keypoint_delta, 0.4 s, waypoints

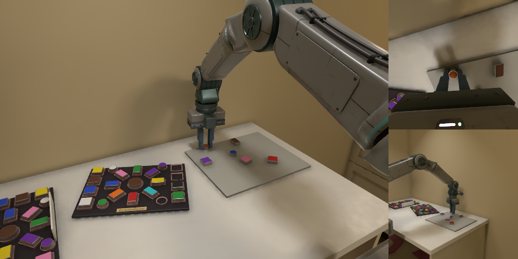R 33 445 782, -1 100 -1, 95 1 30, 21. Base. Camera 469, 0 45 89, 100 1 0

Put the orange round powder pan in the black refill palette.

R493474485506500500494500500
